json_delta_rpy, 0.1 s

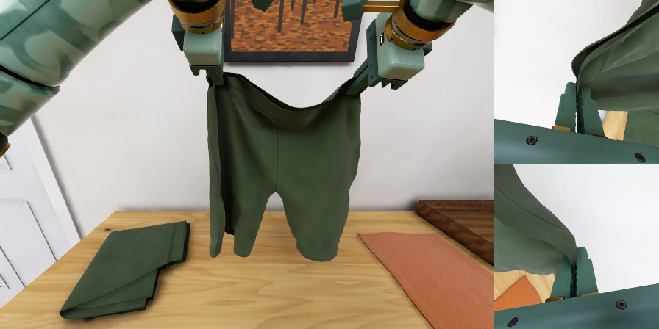R 621 -218 1299, 85 4 -53, 53 -11 84, 3. L 620 60 1319, 86 -1 -52, -52 0 -86, 4. Base. Head 0 20. Camera 222 0 1275, 94 0 -34, 0 -100 0

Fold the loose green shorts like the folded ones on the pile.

{"right": {"position": {"x": 0.3, "y": -1.2, "z": 1.6}, "rotation": {"roll": -0.7, "pitch": 0.0, "yaw": 0.7}, "grip": 0.00}, "left": {"position": {"x": 0.4, "y": -0.3, "z": -1.1}, "rotation": {"roll": 0.1, "pitch": 0.3, "yaw": 0.0}, "grip": 0.00}}
